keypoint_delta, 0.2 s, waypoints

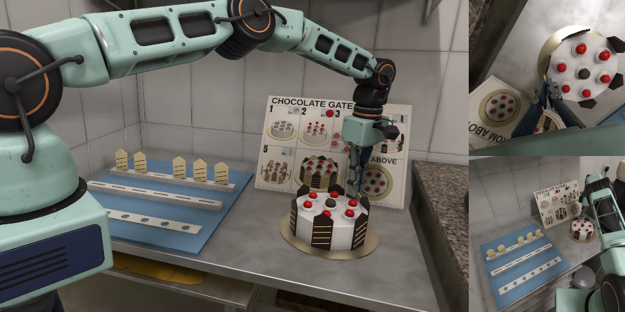R 306 357 790, -2 100 1, -82 -1 -58, 3. Base. Camera 1251, 1 33 94, 100 -2 0

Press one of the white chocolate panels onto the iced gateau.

R497499498497500498504501503 B500500500
